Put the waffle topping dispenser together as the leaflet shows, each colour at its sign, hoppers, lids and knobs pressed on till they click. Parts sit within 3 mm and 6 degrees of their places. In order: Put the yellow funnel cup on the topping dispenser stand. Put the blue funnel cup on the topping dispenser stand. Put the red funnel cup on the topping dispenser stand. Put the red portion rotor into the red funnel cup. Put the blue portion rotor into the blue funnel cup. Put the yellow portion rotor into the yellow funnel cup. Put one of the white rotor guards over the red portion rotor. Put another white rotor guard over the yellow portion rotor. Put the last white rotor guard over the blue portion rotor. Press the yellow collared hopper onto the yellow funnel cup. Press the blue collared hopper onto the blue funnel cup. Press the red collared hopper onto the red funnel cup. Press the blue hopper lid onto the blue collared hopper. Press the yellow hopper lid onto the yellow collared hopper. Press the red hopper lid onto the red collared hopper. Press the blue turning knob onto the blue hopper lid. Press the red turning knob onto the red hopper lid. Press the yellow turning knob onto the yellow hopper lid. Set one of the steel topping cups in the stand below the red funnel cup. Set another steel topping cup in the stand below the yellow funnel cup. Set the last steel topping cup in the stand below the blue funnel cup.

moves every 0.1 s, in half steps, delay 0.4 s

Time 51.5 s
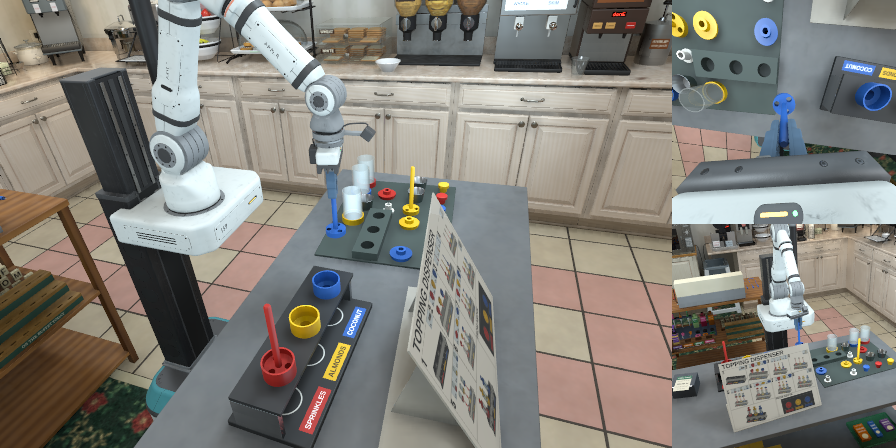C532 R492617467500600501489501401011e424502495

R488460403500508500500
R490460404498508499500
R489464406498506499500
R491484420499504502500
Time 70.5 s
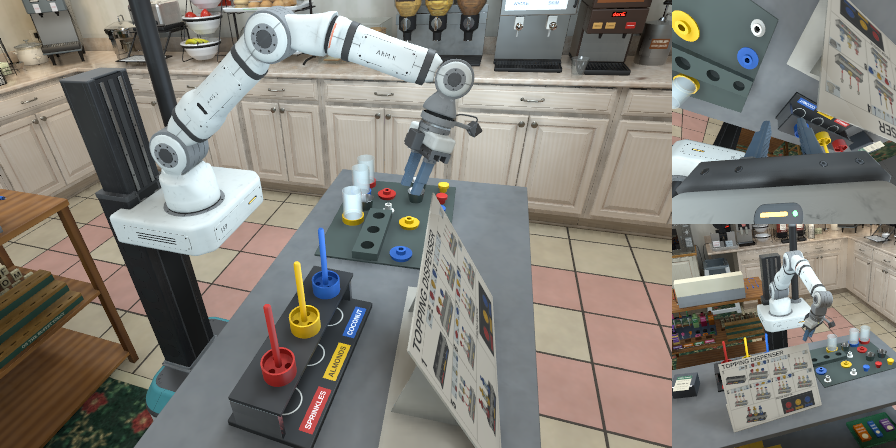C532 R536606452465593486531497405037e469534485

R521598520500494504500
R509598509
R501592503
R498590499
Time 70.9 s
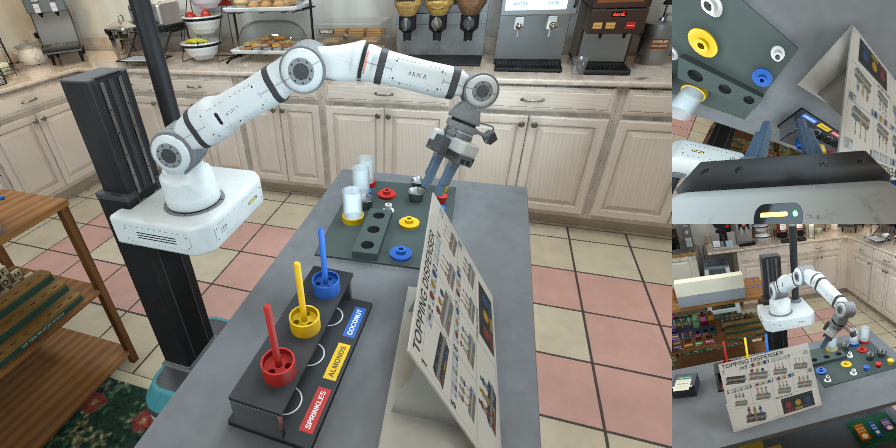C532 R549617465459589480542499409037e482552491

R498588499
R500574500
R500552500
R500526500
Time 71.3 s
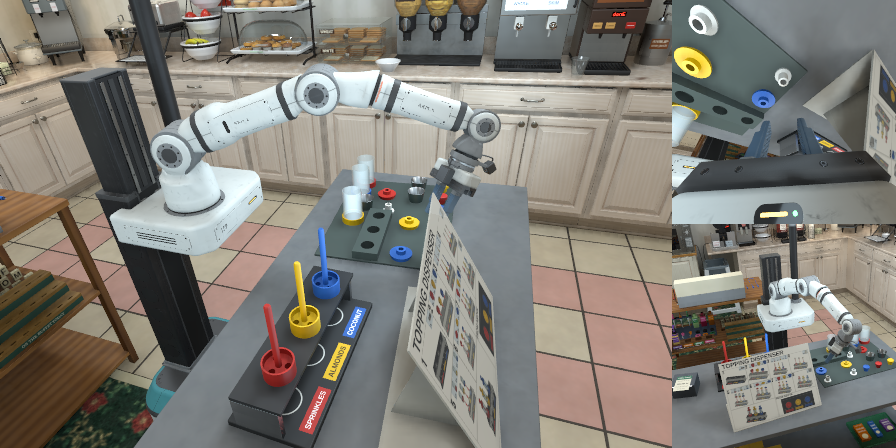C532 R552638468458588479545500410037e488564493

hold
hold
hold
hold
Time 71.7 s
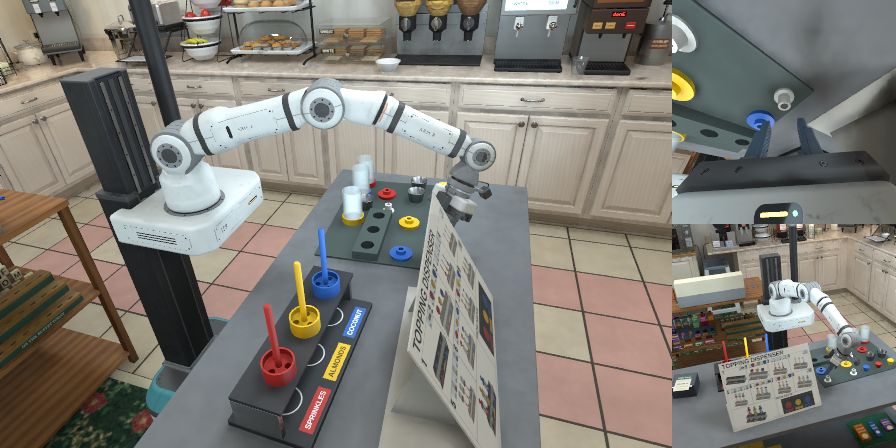C532 R552654468458588479544500410037e490572492

R499518497
R500536496
R500542496
R499534497
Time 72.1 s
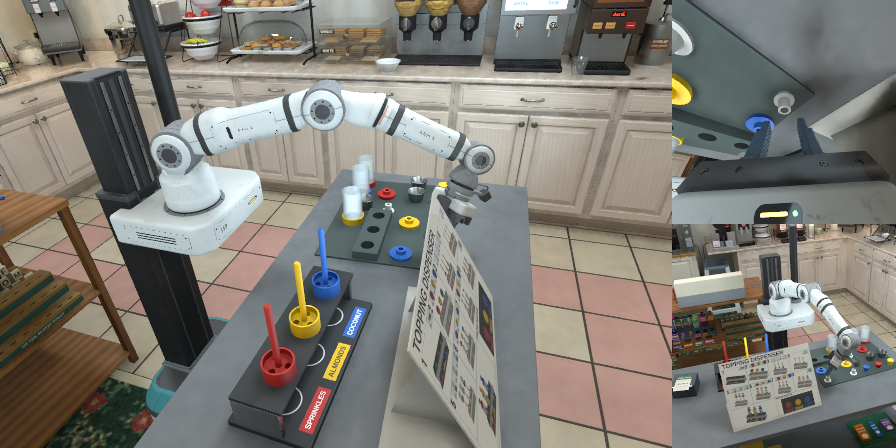C532 R552655468458588479544500410037e490572492

R498520499
hold
hold
hold
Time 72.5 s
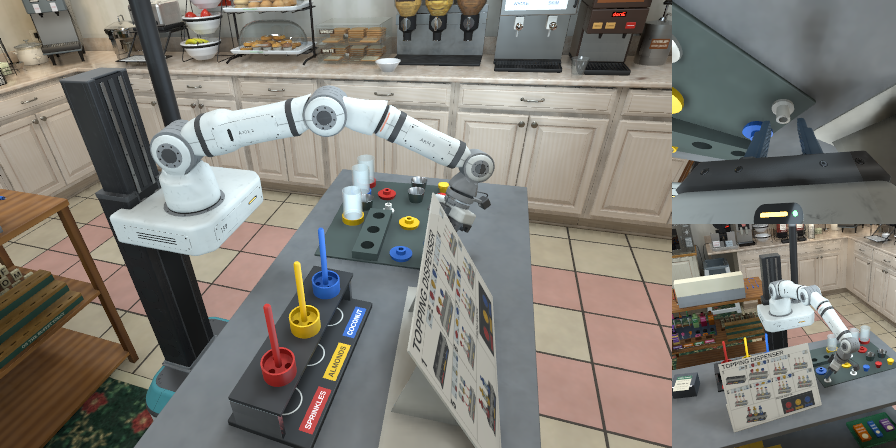C532 R552661467458588479544500410037e491576492

hold
R499500502500500500478
hold
hold
R500498500
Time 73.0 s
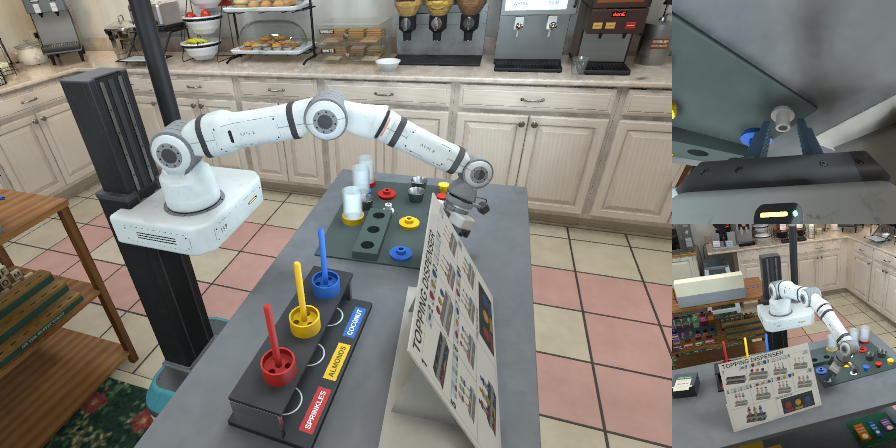C532 R552663467458588479544500410037e491578492

hold
hold
R500488500500500500494
R500466500
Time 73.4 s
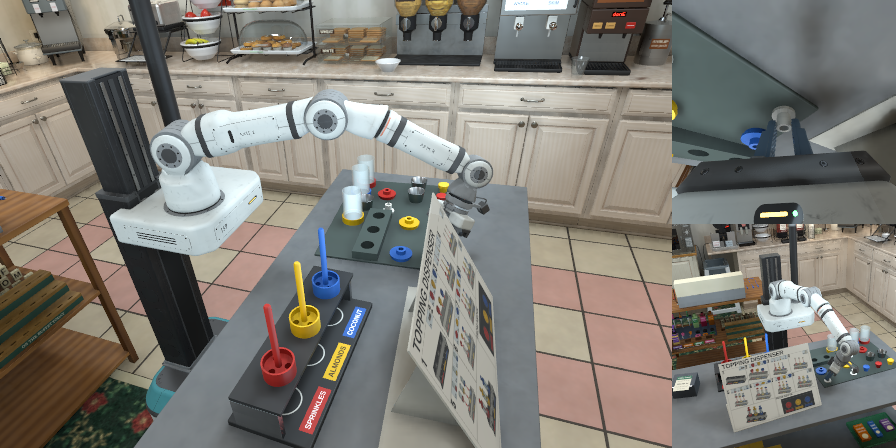C532 R552663467458588479544500410021e491577492

R500436500
R500412500
R500398500
R500394500
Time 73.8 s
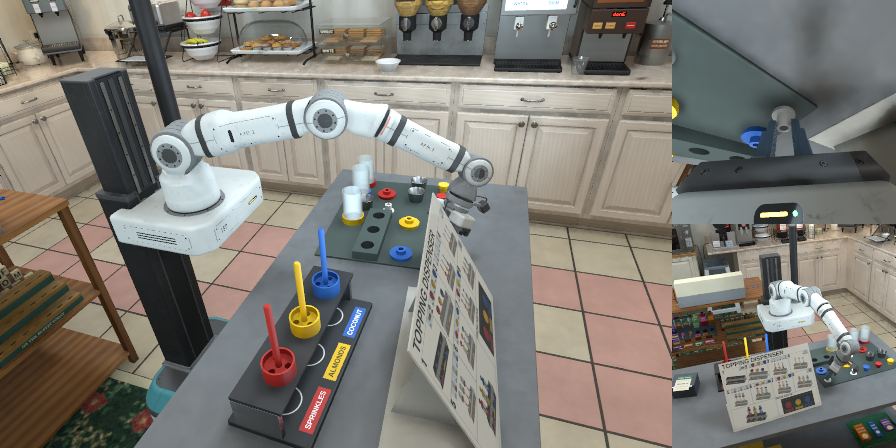C532 R552662467458588479545500410020e491577492

R500392500
R499392497
R495394493
R488396484
